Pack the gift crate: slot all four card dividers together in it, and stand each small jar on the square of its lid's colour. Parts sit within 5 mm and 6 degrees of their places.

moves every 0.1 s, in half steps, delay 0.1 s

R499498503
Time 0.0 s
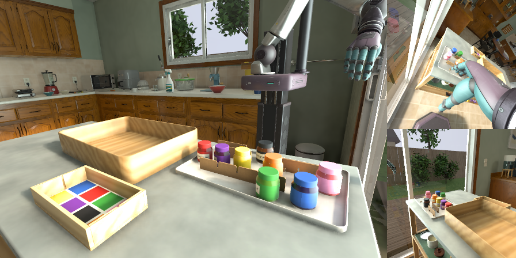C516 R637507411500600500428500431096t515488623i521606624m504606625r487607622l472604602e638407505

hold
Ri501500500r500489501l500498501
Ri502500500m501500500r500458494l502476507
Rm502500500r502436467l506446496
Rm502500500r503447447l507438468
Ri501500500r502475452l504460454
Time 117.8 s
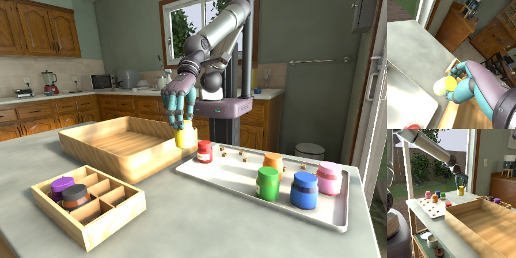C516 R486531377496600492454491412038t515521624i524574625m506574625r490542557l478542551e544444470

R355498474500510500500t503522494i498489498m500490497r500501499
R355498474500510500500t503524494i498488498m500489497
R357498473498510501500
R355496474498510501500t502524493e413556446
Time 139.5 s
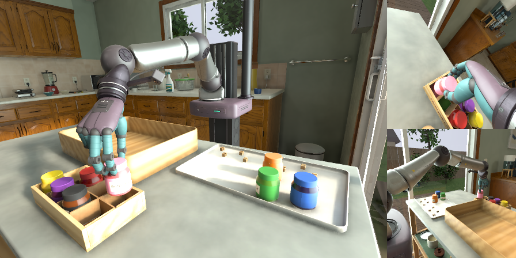C516 R456543346500600501489501401037t515522624i524574625m506574625r489543556l478542551e504476446

hold
Rt502522494i498489498m501490497
hold
R500500504t502521494m500491497
R501508506
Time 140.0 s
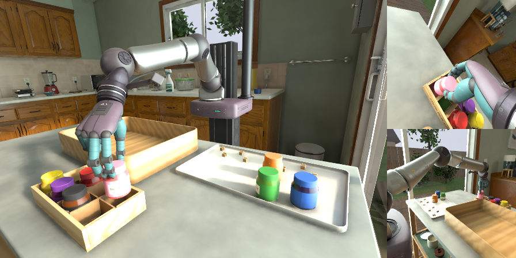C516 R455544346500600500489500401038t516522624i524574625m506574625r489543556l478542551e504477446

R501518506t502522494
R500530504
R500540504t502524494i498487498m500489497
R499546503
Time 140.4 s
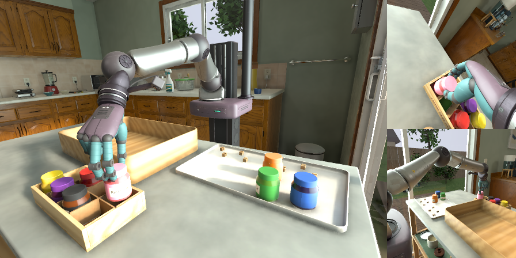C516 R456547346500600500489500401038t516522624i523575625m506574625r489543556l478542551e504478446

R500544504498500501500
R499538503
R500526504t501522494i499488497m501490497
Rt501521494
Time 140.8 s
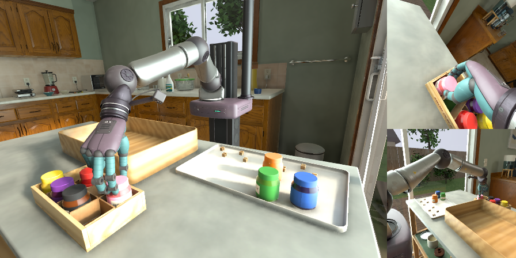C516 R456555346499600500489500401037t516522624i523575626m506574625r489543556l478542551e504480445

R499502503500500500500
hold
Rt502523494
Rt502524493i498487497
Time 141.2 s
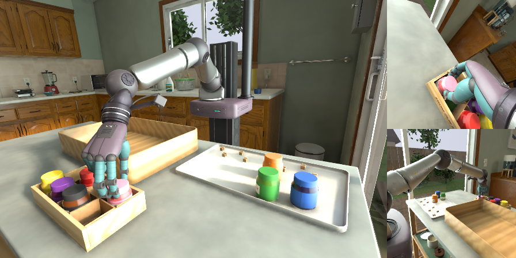C516 R455556346499600500489499401038t516522624i524574625m507574625r489543556l478542551e504480445

R500500504t501519495i499490498m500492497
R500498504t500506499i500497500m500497500
R500496504t500499500i500501500m500501500
Rt500497500i500503500m500503500
R501494502t500495500i499505500m500505500
R501482502t500491500i499507500m500508500r500498504l501498502
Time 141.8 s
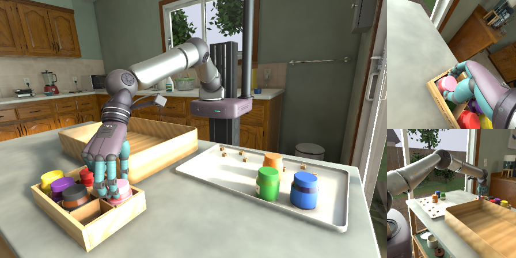C516 R456556347499600500489500401042t516520624i524577625m507577625r489543556l478542551e504480445

R504466502t500493500i500505500m500505500r500499503l501498505
R524458505i500502500m500502500r500498507l500499504e525476504
R551458507500498500500i500499500r500500504l500499503e544464504
R585468511500494500500r500499503
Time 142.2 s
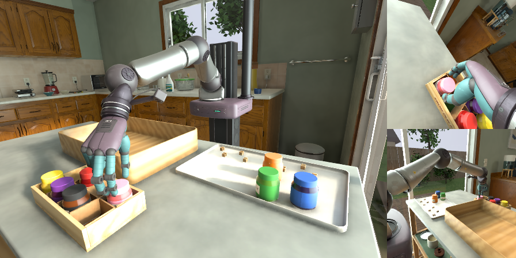C516 R456552346499600500489500401055t515512624i524582626m507582625r490542560l478540555e505478446

R611474512500492500500r500500502l500500502
R628484513500488500500r500500502l501500502
R635490514500486500500r500500502
R636494515500484500500r500500502l501500502
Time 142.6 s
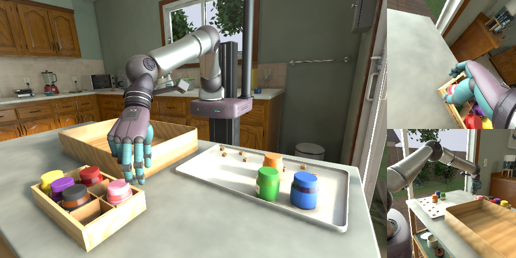C516 R475547348499600499493499400055t515512624i523581626m507582625r490541564l478539557e519467448

R636496515500486500500
R636498515502486499500r500499501e569470520
R636498515502484499500r500499501l500500501e568476518
R635498514502484499500e567480519
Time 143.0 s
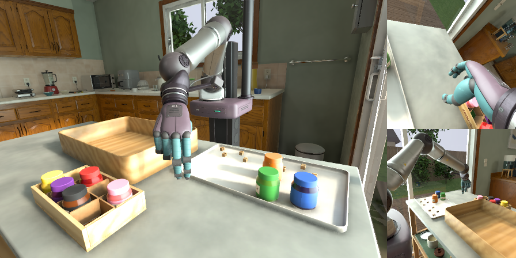C516 R497547350499600500502500400055t515512624i523581626m507582625r490541565l479539559e530461452

R635498514500484500500e562482519
R635498514499486498500e562486519
R635500514500486500500
R629502515
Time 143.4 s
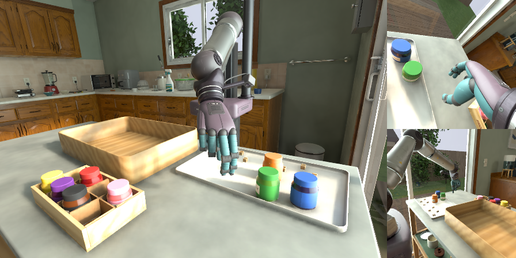C516 R519547352500600500510500401055t515512624i523581626m507582625r490540566l478539560e540458455

R619504514500492500500
R592510511
R562516508
R533514504
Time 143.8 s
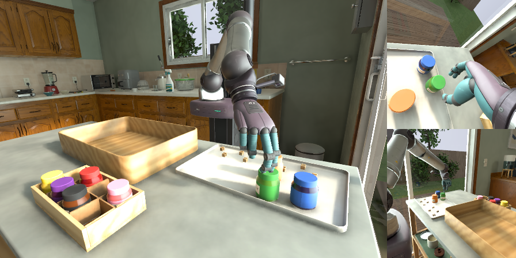C516 R538549353500600500515500401055t515512624i523581626m507582625r490540566l478539560e548458458

hold
hold
hold
R500510504
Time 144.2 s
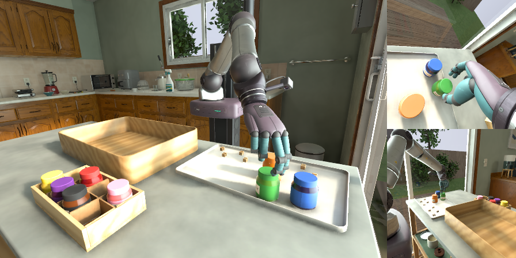C516 R541550353500600500515500401055t515512624i523581626m507582625r490540566l478539560e549458458

R500524504t500506500i500494500m500494500
R499534503t500504500i500498500m500499500
R499534503t500515498i500493499m500493499r500500498l501500498
R499524503t499504500i500495500m500495500r501500500l501500500
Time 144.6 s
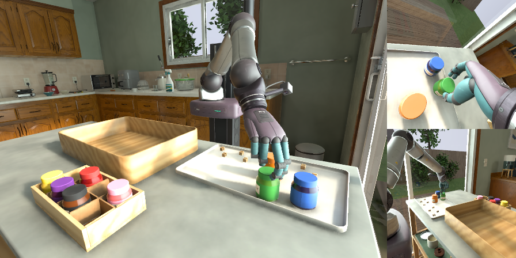C516 R541555353500600500515500401046t516518624i523577625m507579625r490540566l479539559e548460456

R500512504499498498500t499503500m500495500r500500501
Rt500504500m500498500r500500501l500500501
R499498503t502520496i499492498m500493498r500500498l500500498
R499484503t504533490i499486497m499487496r500500497
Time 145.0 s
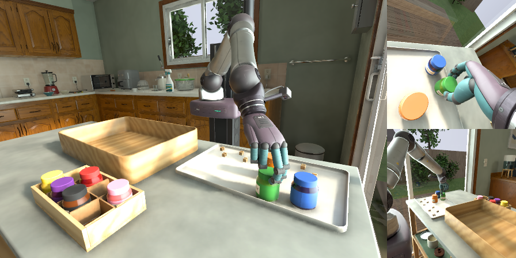C516 R541556353500600500516500401040t515520624i524574626m506575625r490540566l479539559e548460456

R498464501t504535488i498484496m499485495r500500497
R489432502t504535487i498481495m499482494r500500497l501501497
R479406503t503534488r500500497e505472525
R456390505t503532489i498482496m500483495r500500497
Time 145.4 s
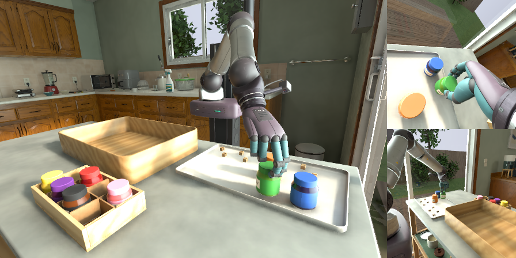C516 R539549353500600500516500401037t516523624i524574625m505575625r490540562l479540556e547457458

R433388504t502529491i498483497m500485496r500500497l500500498
R405402504t502526492i498485497m500487496l500500498
R382422504t501523494i499487497m500489497r500501497l500500498
R369448505t501520495i499489497m501490497l500501498
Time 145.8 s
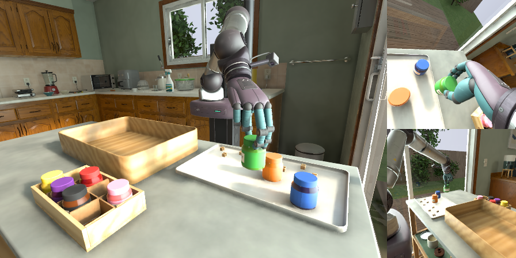C516 R526533354500600500516500401037t515522624i524574626m505574625r490540559l479540553e542452461

R361466505t501518496i499490498m501491498
R358482507t501517496i499491498m500492498r499501498e431510480
R356490508m500492498l500501499
R356496508t502520495i499490498m500491497r500501499
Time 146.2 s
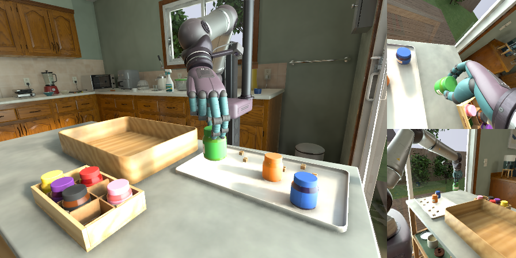C516 R504529354500600500516500401038t515521624i524574625m506575625r490541557l478541552e530452459

R356496508t502522494i498489498m500490497r500502499
R355498506t502524494i498488498m500489497
R357498505
R355500506t502525493
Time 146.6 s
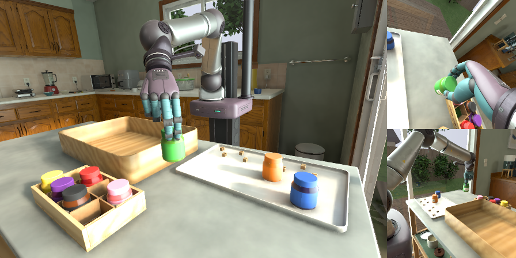C516 R480529355500600500516500401037t515522624i524574626m506575625r490543556l478542551e516457455

R358504507t502524493
R358514507t502523494
R362526506t502522494
R377548507
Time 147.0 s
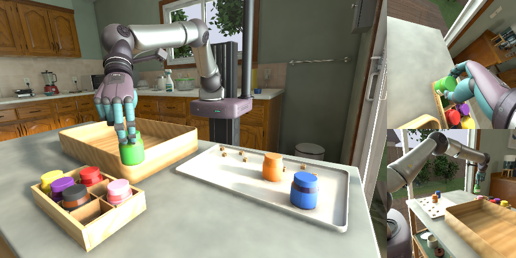C516 R457531355500600500516500401037t515522624i524574626m506575625r490543556l478542551e501466453

R397564507t502521494m500490497e424590484
R432568507i499489497
R463558503t502521495
R486536504
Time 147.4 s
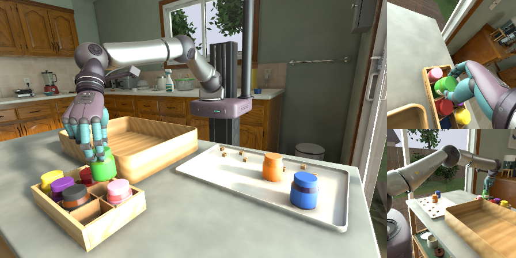C516 R444542356501600500516500401038t515522624i524574625m506575625r490543556l478542551e491478451

Rt502522494i498488498
R499504503t502524494m500489497
hold
Rt502524493
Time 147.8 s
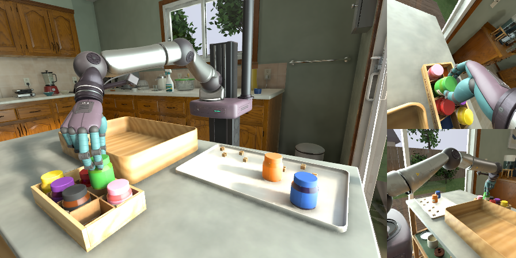C516 R443544355500600500516500401037t515522624i524574626m506575625r490543556l478542551e490479450

Rt502523494
Rt502522494
hold
R500496504
hold
Rt502521494m500490497
R502496503
hold
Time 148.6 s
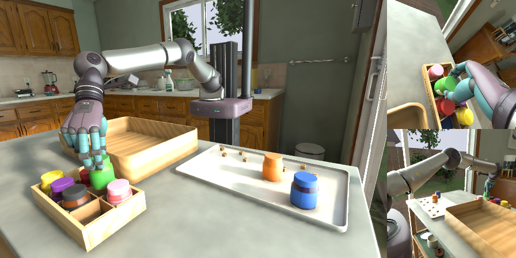C516 R443544355500600500516500401038t516522624i524574626m506575625r490543556l478542551e490479451

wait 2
R500506504
R500514504t501522494
R501526506500502500500
R500534504499502503500
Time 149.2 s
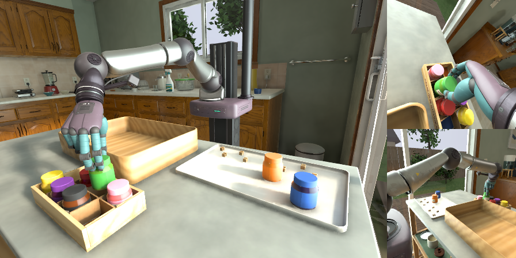C516 R443545356500600500516500401038t516522624i524574626m506575625r490543556l478542551e490479450

R500542504
R502546503
R502542503
R501532502498500501500
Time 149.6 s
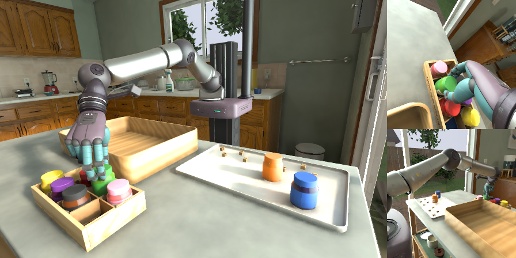C516 R443552356499600500515500401038t515522624i524574626m506575625r490543556l478542551e491480450

R499518503
hold
hold
hold
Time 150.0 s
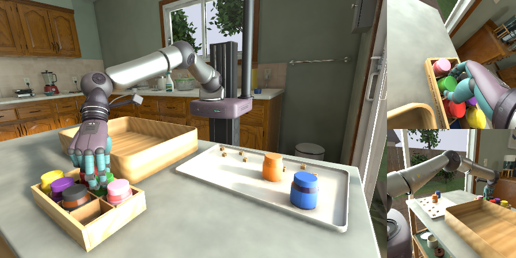C516 R444556356499600499515499401038t515522624i524574626m506575625r490543556l478542551e491482449

Rt501511498i499494499m500495499
R500496504t501500500i500499500m500499500
Rt500498500i500502500m500502500
R500494504t500496500i500504500m500504500
R501480502t500491500i500508500m500508500r500499502l500499501
R504462502t499491500m500507500r500497503l500500503
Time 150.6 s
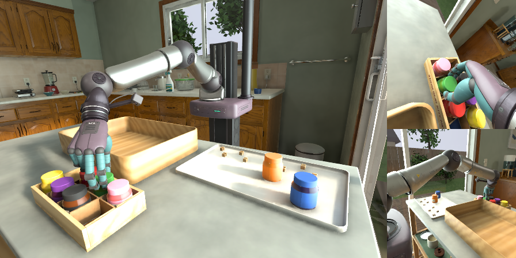C516 R444555356499600499515499401047t516517624i524578626m506579625r490543556l478542551e491481449

R526442505499500503500t500495500i500503500m500503500r500499505l500499504
R554432513r500499503l501497504
R591436516499500505500m500498500r500501505l501498505
R615450523496500509500m500499500r500499505e603400521
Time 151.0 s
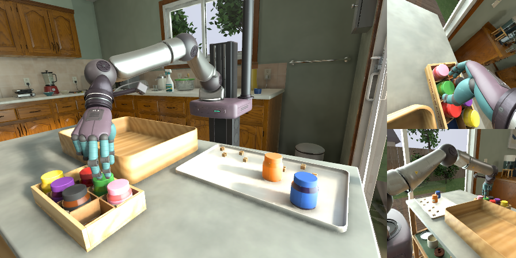C516 R448547356498600499515499401055t515512624i524582626m506582625r490541561l478540556e494475450

R633468526496500514500r500499505
R640480529496500516500l500500502
R642490528497500518500
R642494528497500518500
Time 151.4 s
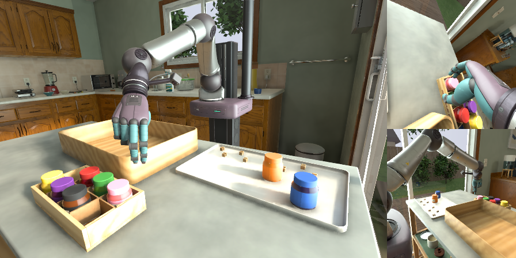C516 R472542360489599496515498401055t515512624i524582626m506582625r490540566l479539559e516456456

R642498528494500517500
R642498528494500517500
R643498530494500517500
R643498527495500519500e613478538
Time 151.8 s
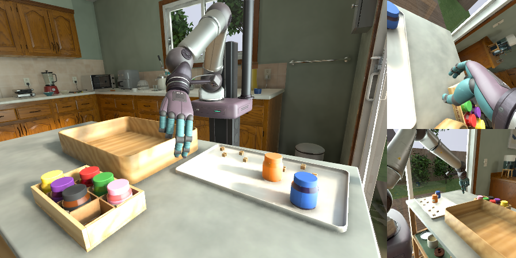C516 R492542364480598493515496401055t515512624i524582626m506582625r490540566l478539560e527449462

R643498527495500519500e623490540
R643500527494500517500e633502541
R642500528494498517500
R642500528494498517500
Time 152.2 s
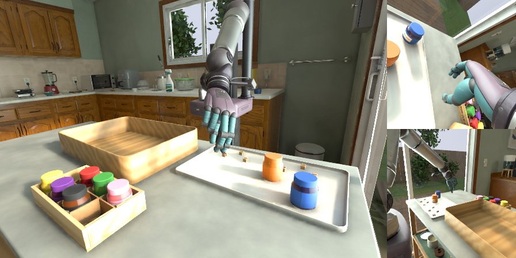C516 R515542368471595490515495401055t515512624i524582626m506582625r490540566l478539560e546446469

R641504527496500516500
R641510527496500516500
R635518525
R623526523496500509500
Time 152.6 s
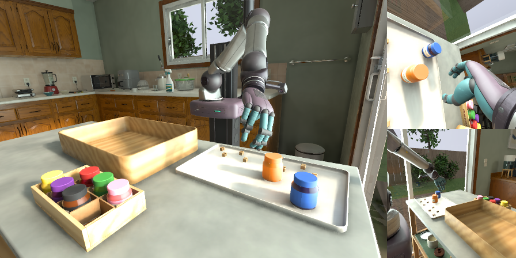C516 R540543372461591488516494402055t515512624i524582626m506582625r490540566l478539560e575454479

R589534518
R555538512499500503500
R525530506
hold
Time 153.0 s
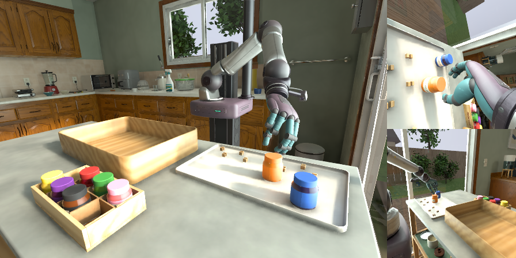C516 R552548374459590487516493402055t515512624i524582626m506582625r490540566l478539560e585461483

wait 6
R498498501
hold
hold
R498514501
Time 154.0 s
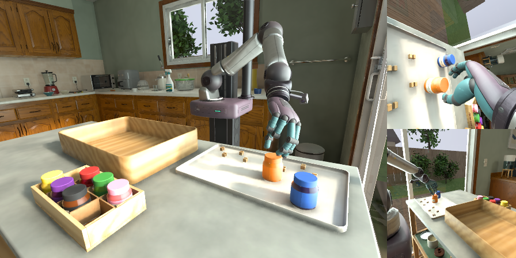C516 R552550374459590487516493402055t515512624i524582626m506582625r490540566l478539560e586462483

R498530501t500506500i500494500m500494500
R498540501t500503500i500498500m500498500
R497538502t500515498i499493499m500493498r500500498l501500498
R498526501t499504500i500494500m500495500r500501500l501500500
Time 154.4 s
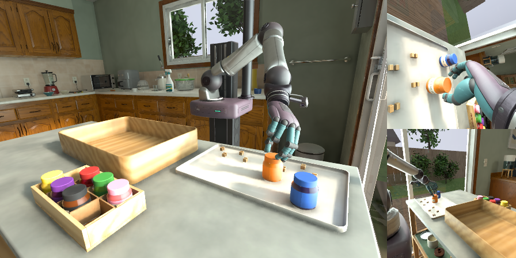C516 R552554374459590487516493402048t516515624i524578626m506578625r490540566l478539560e586464481

Rt500498500r500500501
R499504503t501505500i500496500m500497500r500500501
R499498503t503522495i499492498m500493497r500500498l500500498
R498484504t504536489i498487496m499487495r500500497
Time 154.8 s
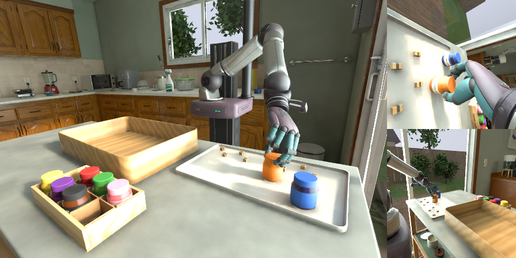C516 R552557373459590487516493402042t515517624i524574626m506574625r490540566l479539560e586465480

R497464502t504536488i498484496m499485495r500500497e505494513
R489432497t503535488i498480495m499482494r500500497l501500497
R477406493r500500497
R453392483t502533489i498481496m500483495r500500497
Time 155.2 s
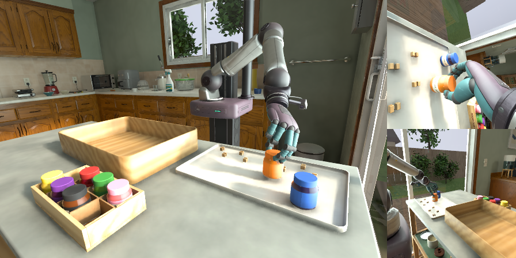C516 R551551373459590487516493402037t516522624i523575625m505574625r490540562l479539556e585462482

R428394475t502531490i499483496m500486496r500500497l500500498
R401412465t502528492i499486497m500488497l500500498
R384432459t501525493i499487497m500489497r500500497l500500498e422462458
R373456456t501522494i498488498m500490497r500501498l500501498e415472445
